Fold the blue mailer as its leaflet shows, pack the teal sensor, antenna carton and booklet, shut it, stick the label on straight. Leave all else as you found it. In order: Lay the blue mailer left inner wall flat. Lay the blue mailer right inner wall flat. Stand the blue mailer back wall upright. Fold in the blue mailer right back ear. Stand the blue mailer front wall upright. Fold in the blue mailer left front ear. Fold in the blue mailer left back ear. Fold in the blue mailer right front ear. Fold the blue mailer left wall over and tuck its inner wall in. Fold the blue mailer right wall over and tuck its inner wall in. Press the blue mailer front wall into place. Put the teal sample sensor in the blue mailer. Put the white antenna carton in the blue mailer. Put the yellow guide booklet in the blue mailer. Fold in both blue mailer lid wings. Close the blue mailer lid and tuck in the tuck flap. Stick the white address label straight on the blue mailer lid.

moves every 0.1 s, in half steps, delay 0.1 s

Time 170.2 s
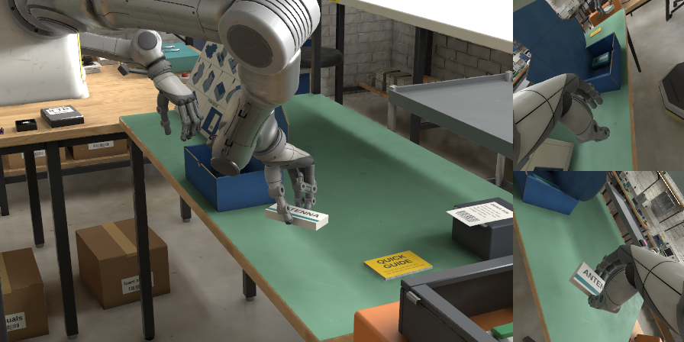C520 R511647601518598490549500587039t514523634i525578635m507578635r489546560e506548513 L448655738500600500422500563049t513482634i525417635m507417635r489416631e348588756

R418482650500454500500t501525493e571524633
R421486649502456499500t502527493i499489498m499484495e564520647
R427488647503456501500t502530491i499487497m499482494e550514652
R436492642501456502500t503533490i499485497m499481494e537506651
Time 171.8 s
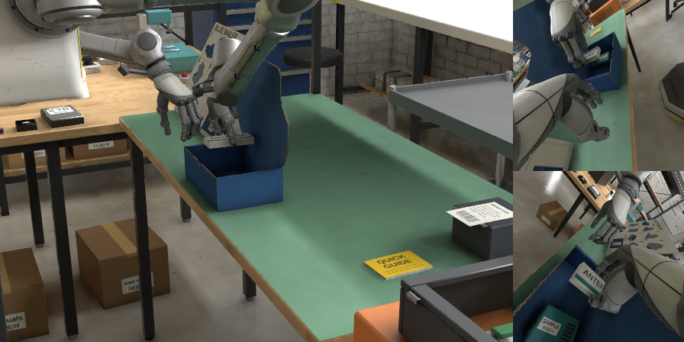C520 R482646702519598507464501593038t514523634i525578635m507578636r489546560e512546610 L448655739500600500422500563049t513482634i525417635m507417635r489416631e348588756

Rt501527492i499489498m499484495
Rt501525493i500491498m499485495
Rt501525493
R499498498t501525493
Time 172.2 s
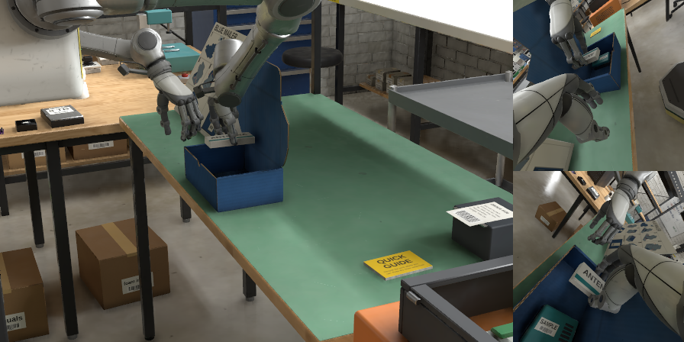C520 R482646702519598508463500593039t514523634i526578635m507578636r489546560e512547609 L448655739500600500422500563049t513482634i525417635m507417635r489416631e347588756

Rt501525493i499490498
R500496494t501525493
Rt500525493
Rt500525493
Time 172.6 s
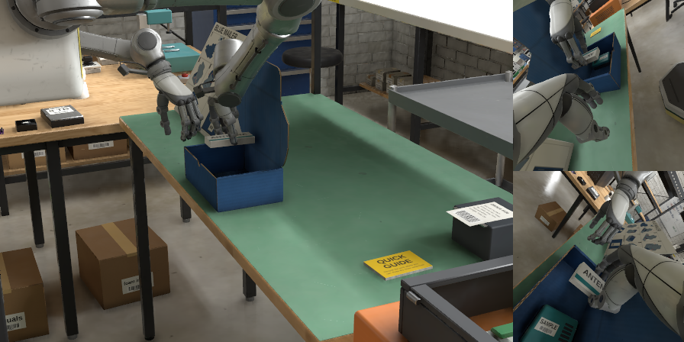C520 R482646702519598508463499593039t514523634i526578635m507578636r489546560e513547609 L448655739500600500422500563049t513482634i525417635m507417635r489416631e347588756

Rt500525493
Rt500525493
R499502496t500525493
R499514496t500525494
R499530496t500525494
R497554499t500525493
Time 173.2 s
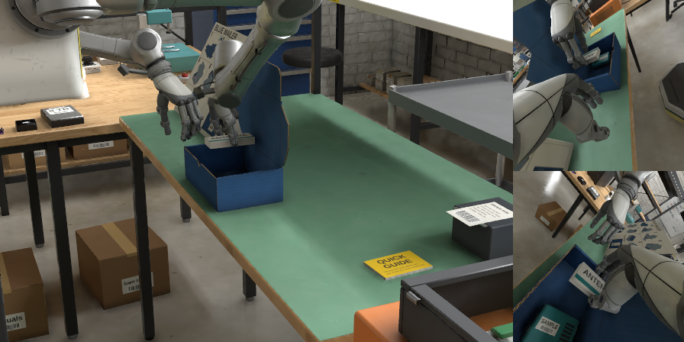C520 R482648702519598508463500593039t514523634i526578635m507578636r489546560e513550608 L448655739500600500422500563049t513482634i525417635m507417635r489416631e347588756

R499574498t500525493
R499582496t501527493i499489498
R499576496t501530491i499488497m500483494e482570504
R499554496t502533489i498486497m500481493e485550506
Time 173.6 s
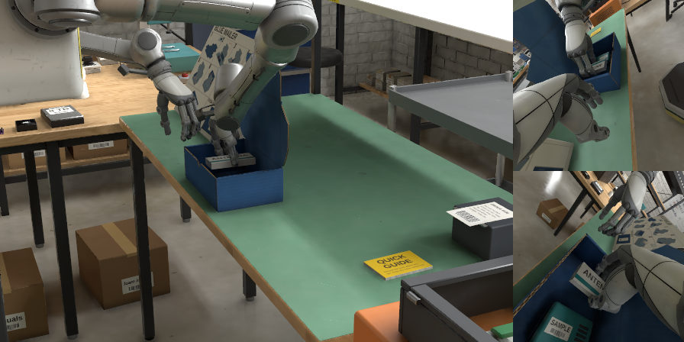C520 R482661702519598508463500593039t514523634i526578635m507578636r489546560e511562608 L448655739500600500422500563049t513482634i525417635m507417635r489416631e347588756

R497532499t502535489i498485497m499480493e489532504
R499516498t502535489e493520503
R499510496t501524494i499490498m499486496e496512500
Rt500509498i500497499m501495499e497506503
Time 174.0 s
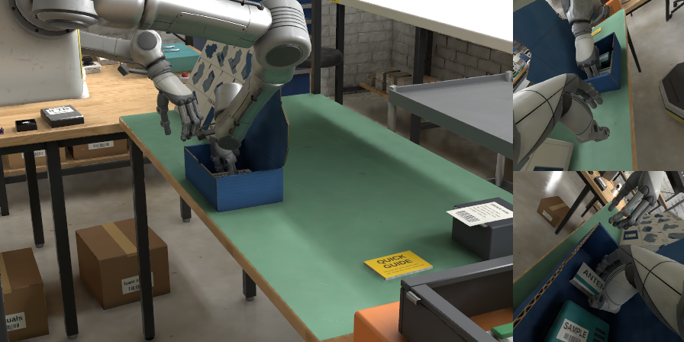C520 R482670702519598508463500593038t514523634i525578635m506577636r489546560e509569609 L448655739500600500422500563049t513482634i525417635m507417635r489416631e347588756

Rt500500499i500501500m501500500
Rm501501500
Rt500501500i500501500m500501500
Rt500501500i500502500m500501500
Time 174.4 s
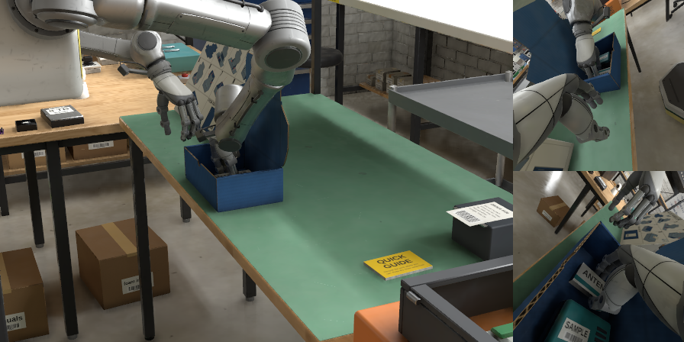C520 R482670702519598508463499593042t514520633i525579635m507579636r489546560e508570608 L448655739500600500422500563049t513482634i525417635m507417635r489416631e348588756

R499500498t500499500i500504500m500503500
Rt499495500i501509500m500507499r500499503
Rt499493500i501512500m500507499r500499506
Rt499495500i501512500r500499506
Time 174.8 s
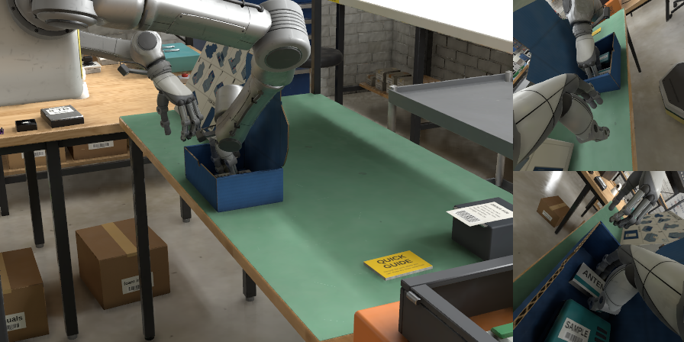C520 R482671702519598508463499593049t513518634i525583635m508584635r489546562e508570608 L448655739500600500422500563049t513482634i525417635m507417635r489416631e348588756

Ri500509500m499502500r500499506
Rr500499505
Rr500498504
Rt500500501i500501501
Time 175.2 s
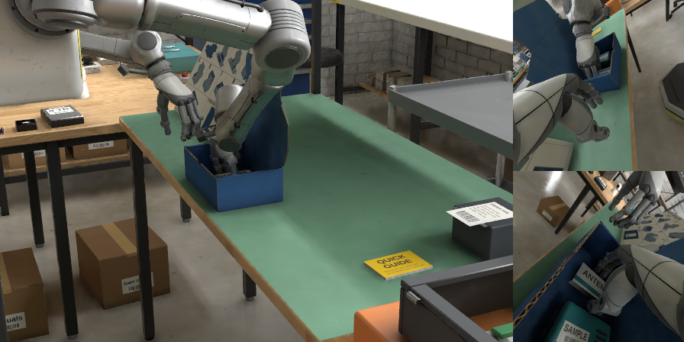C520 R482671702519598508463499593059t513514634i526592635m507587635r489545569e508570608 L448655739500600500422500563049t513482634i525417635m507417635r489416631e347588756

Ri500500501
Ri500499501r500500501
Rt500501500i500498500
R499496498i500498500
R499470496i500497500
R499436496i500497500
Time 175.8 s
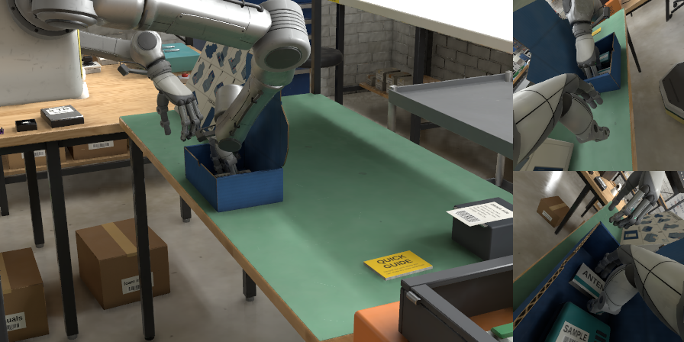C520 R482670702519598508463499593058t513515634i525591636m507587635r489543572e508570608 L448655739500600500422500563049t513482634i525417635m507417635r489416631e348588756

R501398497i500497500
R499382496
R499402485498508501500
R499436468498516501500i500499500
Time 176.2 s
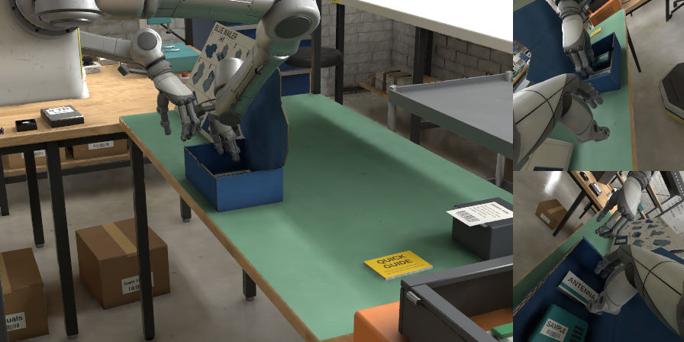C520 R482653702519598509463499593056t513515634i525588636m507587635r489543572e512553608 L448655739500600500422500563049t513482634i525417635m507417635r489416631e347588756

R501464429500522500500
R507476388500524500500
R510484351500526500500e535504382
R512488333498526501500
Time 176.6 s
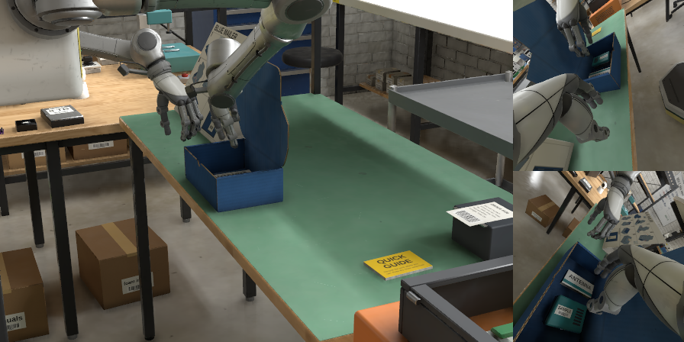C520 R483643685520598505479499598056t513515634i525587636m507587635r489543572e520547590 L448655739500600500422500563049t513482634i525417635m507417635r489416631e348588756

R516492332498528501500
R521496340498526501500e508506350
R535500361499516498500i500499500m500499500e496496358
R551502379500504496500t500501500e486484366
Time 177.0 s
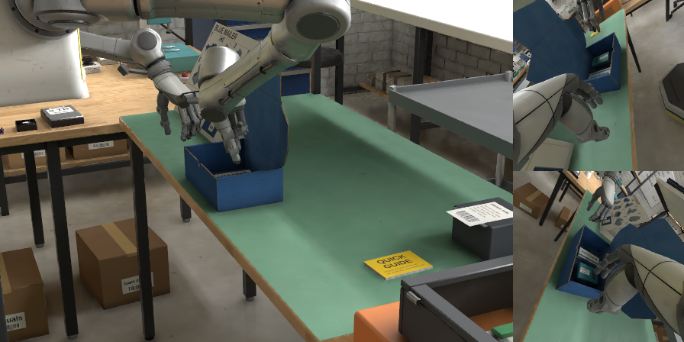C520 R488641652521598502497499600056t513515634i525587636m507587635r489543572e522549558 L448655738500600500422500563049t513482634i525417635m507417635r489416631e347588756

R574504389500496496500t500503500i500498500m500498500r500500499e477470364
R594504392501492497500t501509499i500496499m500496499r500500497e467466367
R618504398503490497500t500501500i500499500m500499500r500500499e460464376
R633504403502488495500t500506499i500496500m500496500r500500499
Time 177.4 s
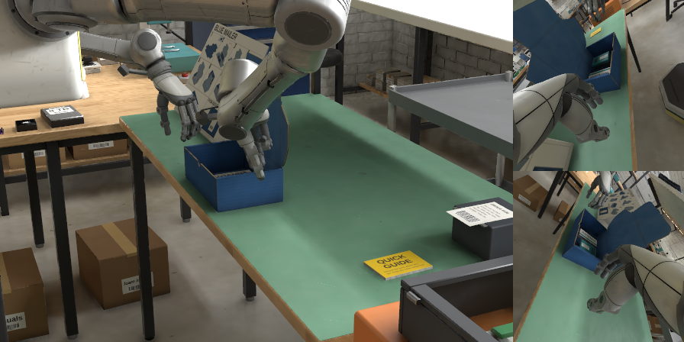C520 R501641632523597504495497600050t513518634i525585636m507585635r489543571e518545537 L448655739500600500422500563049t513482634i525417635m507417635r489416631e347589756

R645508407502488495500t500497500i500501500m500500501r500500502
R654506415502490495500t500499500i500499500m500499500
R657510422503492497500
R653512430505490496500
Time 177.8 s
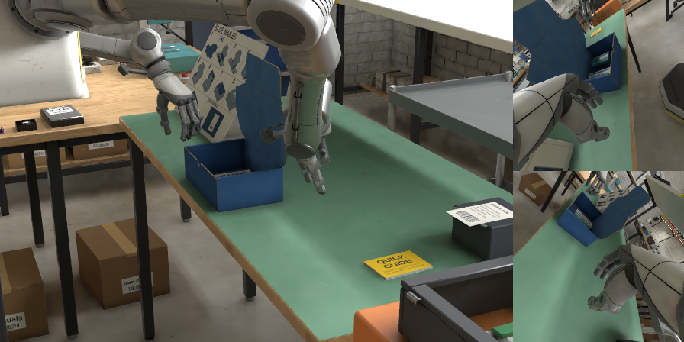C520 R531643614526596508487496599047t514520634i525583635m507583635r489543571e510542518 L448655738500600500422500563049t513482634i525417635m507417635r489416631e347588756

R644514440504490494500i500499500m500499500
R634514448504490494500t500501500i500499500
R618516460504490494500t500503500i500498500
R600520469502490493500t501509499i500496499m500497499r500500498
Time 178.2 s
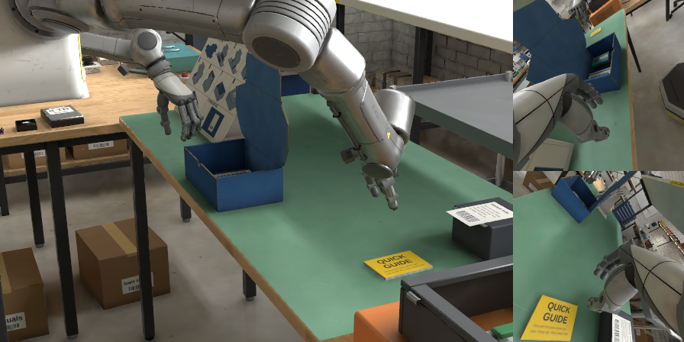C520 R565646600528595514478492597047t513519634i525582635m506582635r489543571e510552520 L448655738500600500422500563049t513482634i525417635m507417635r489416631e347588756

R570526482502492493500t500501500i500499500m501500500r501500500
R548532493502494495500m500499500r500500501
R525552497500496496500m500500501r500500501
R511566500
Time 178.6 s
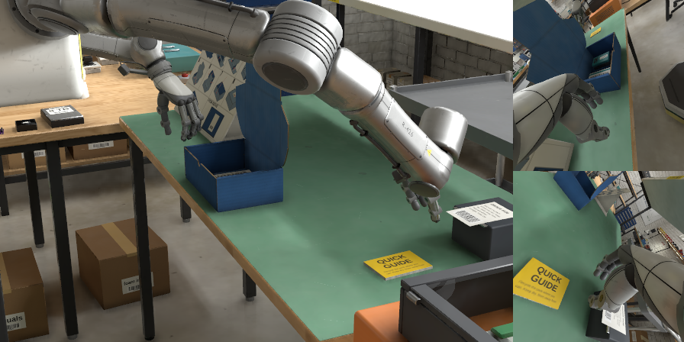C520 R579652598530594518472491595043t514522634i525581635m507581635r490543572e512562528 L448655738500600500422500563049t513482634i525417635m507417635r489416631e347588756

R501550502
hold
hold
hold
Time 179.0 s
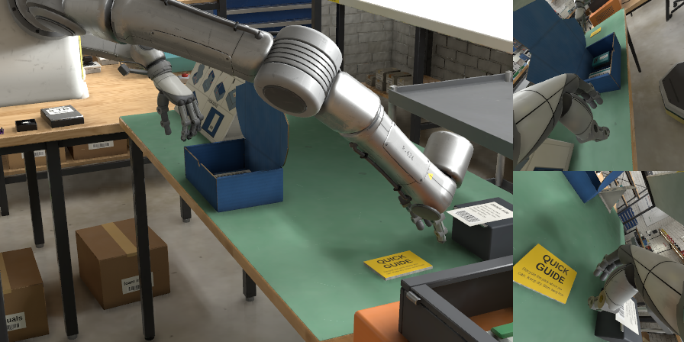C520 R580660598531594517471492595044t514521634i525581635m507581635r489543572e512567530 L448655738500600500422500563049t513482634i525417635m507417635r489416631e347588756

hold
hold
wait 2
R497528499
R499556496
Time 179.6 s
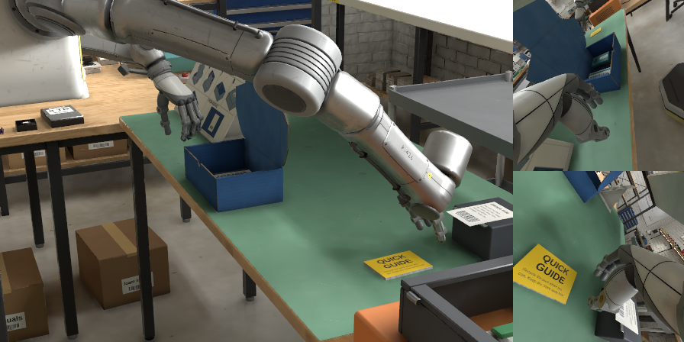C520 R580660598531594517471492595044t514521634i525581635m507581635r489543571e512569531 L448655738500600500422500563049t513482634i525417635m507417635r489416631e347588756

R497562497
R497544497
R492522496
R485508493
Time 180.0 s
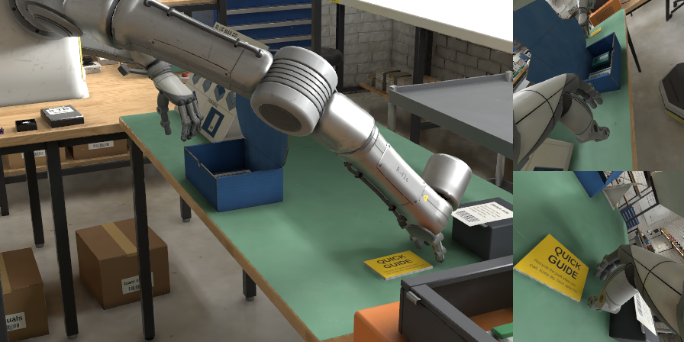C520 R580671598531594517471492595044t514521634i525581635m507581635r489543571e511577534 L448655739500600500422500563049t513482634i525417635m507417635r489416631e347588756

R472508487
R459508481503502501500
R439508474
R423508467501504502500
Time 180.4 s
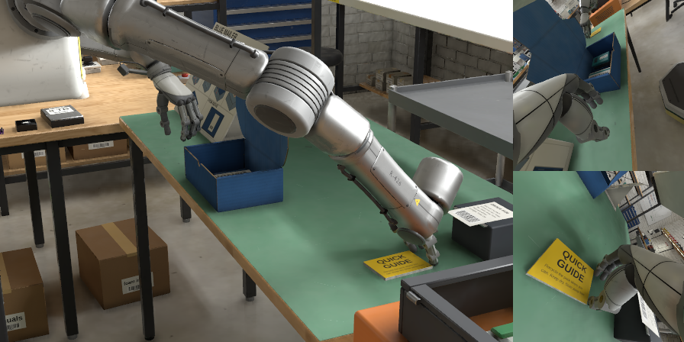C520 R576671596532593517472492596044t514521634i525581635m507581635r489543571e509575530 L448655739500600500422500563049t513482634i525417635m507417635r489416631e347588756

R416506463
R416506463501504504500
R419506466
R422506467503502501500t500500501i501500500
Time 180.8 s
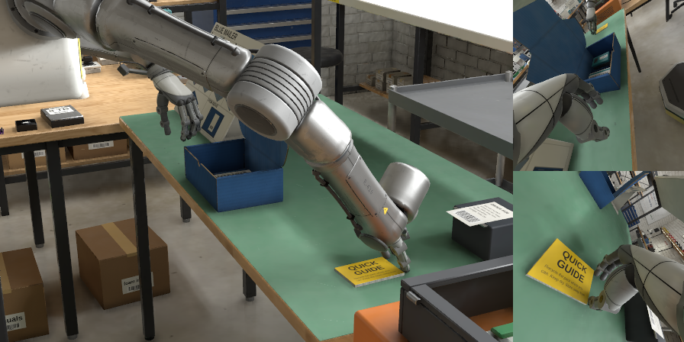C520 R559671588532593515475493596043t514521634i525581635m507581635r489543571e501571512 L448655738500600500422500563049t513482634i525417635m507417635r489416631e347588756

R422506467503502501500
R422508467
R417508467501502504500t500499500
R415508468
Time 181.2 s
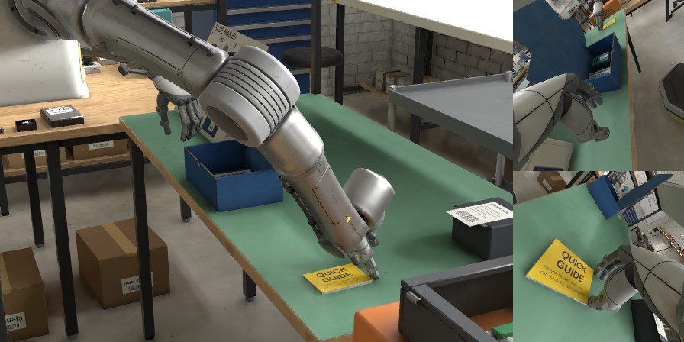C520 R544671582533593515476493597043t514522634i526581635m507581635r489543571e492569500 L448655739500600500422500563049t513482634i525417635m507417635r489416631e348588756

R420508468
R429508471503502501500
R441508475
R452508481t500499500
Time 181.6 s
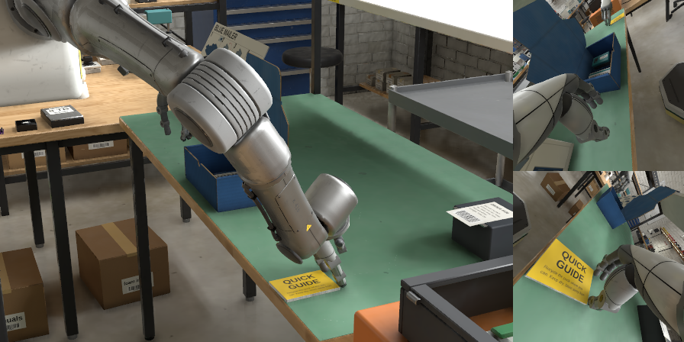C520 R529671576533593515477493597043t514521634i526581635m507581635r489543571e483568492 L448655739500600500422500563049t513482634i525417635m507417635r489416631e348588756

R467508487
R475506490t500497500i500501500m500502500
R487494494t499496500i500503500m500503500
R495484498501500504500m500502500
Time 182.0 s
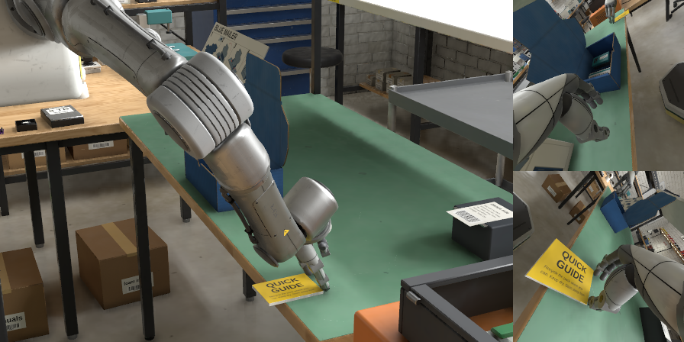C520 R524671574533593515477493597045t514520634i526581635m507582636r489543571e480568489 L448655739500600500422500563049t513482634i525417635m507417635r489416631e348588756

R503478501500498504500t499495500i500505500m500504500
R501480502496496508500t500499500i500501500m500501500
R496488501495494510500t499497500i500504500m500504500
R490492497492494514500t500499500i500501500m500501500
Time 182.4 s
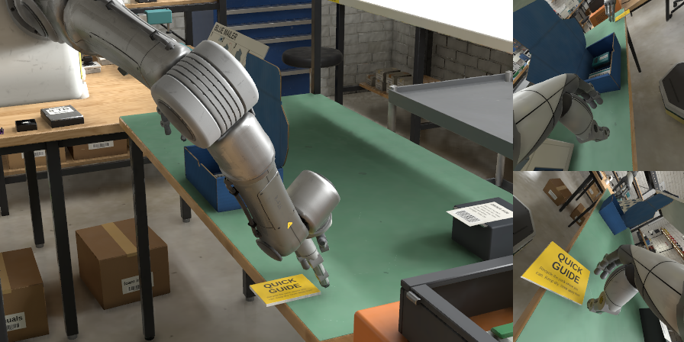C520 R524668574529595514475493597053t513516634i526585635m507585636r489543571e484562491 L448655738500600500422500563049t513482634i525417635m507417635r489416631e348588756

R483496494491494516500t499496500i500504500m500505500
R479494489491492516500t500499500i500501500m500501500
R472496487491492516500t499496500i500504500m500504500e529466521
R465496485491492516500t500499500i500501500m500501500e527468520
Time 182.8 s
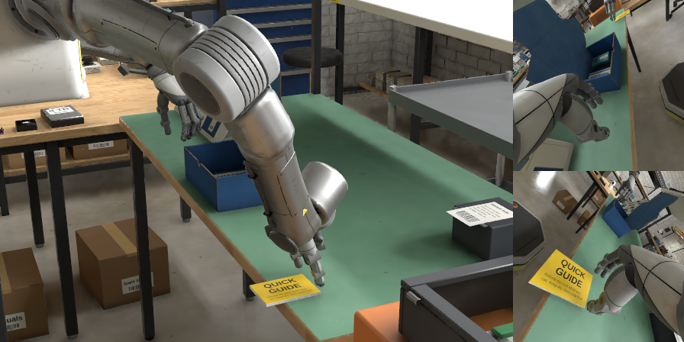C520 R520667573518598510471496596059t512513634i526588635m507588636r489543571e490555495 L448655738500600500422500563049t513482634i525417635m507417635r489416631e348588756

R458498486491492516500t499496500i500504500m500504500e522474518
R453498483491492516500t500499500i500501500m500501500e519476516
R448500481490492514500t499496500i500504500m500504500
R445500480492492514500t500499500i500501500m500501500
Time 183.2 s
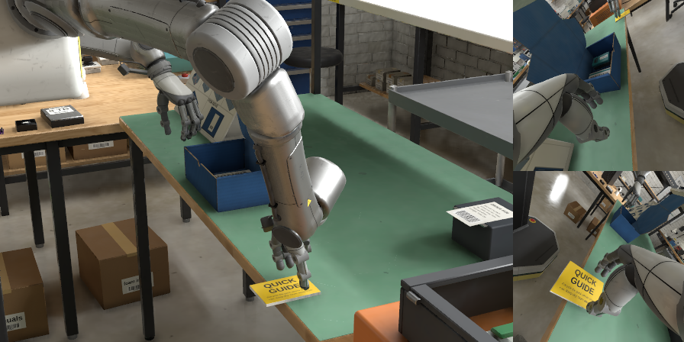C520 R512667570508600505467498594064t512511634i526591635m507591636r489543571e493551497 L448655738500600500422500563049t513482634i525417635m507417635r489416631e348588756

R458498484493494511500t499496500i500504500m500505500
R472498489496498508500t499494500i500507500m500507500
R485500495t499492500i500508500m500508500
R493500498499500503500
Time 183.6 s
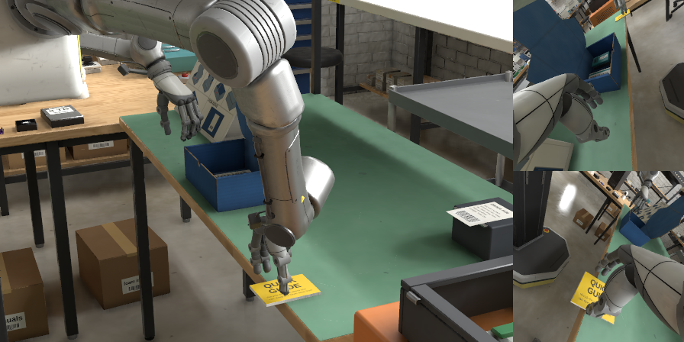C520 R503667566501600500464500593076t511505634i526597636m507597636r489543571e494548498 L448655738500600500422500563049t513482634i525417635m507417635r489416631e348588755

hold
hold
R493512494500498500500
R489524489500496500500
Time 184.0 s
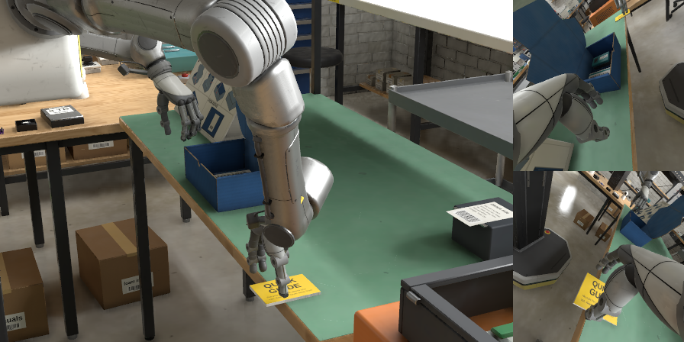C520 R503667566500600500464500593083t510501634i526601636m507601636r489543571e494548498 L448655738500600500422500563049t513482634i525417635m507417635r489416631e348588755

R490528491
R494520496
R497512499
R500508500i500499500m500499500
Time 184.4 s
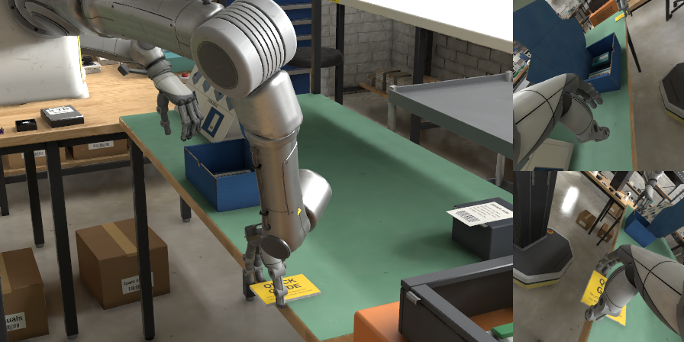C520 R501673565500600500462500592084t510501634i526601635m507601636r489543571e494552498 L448655738500600500422500563049t513482634i525417635m507417635r489416631e348588755

Rt501504500i500495500m500495500
Rt501507500i500492500m500492500
R497498499t502510500i500490500m500489500
Rt502510500i500490500m500490500
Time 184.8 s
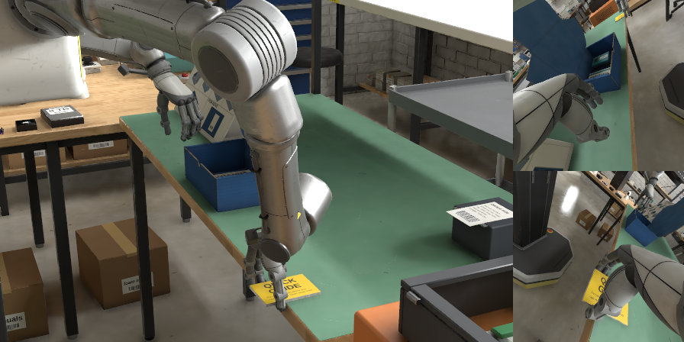C520 R502674565500600500462500592076t511504634i526596635m507596636r489543571e494553498 L448655738500600500422500563049t513482634i525417635m507417635r489416631e348588755

Rt499500500i499500500m500500499
Rt500506500i499499500m500499499r500500499
Rt501513500i499497500m500497499r500500497
Rt501516500i500494500m500494500
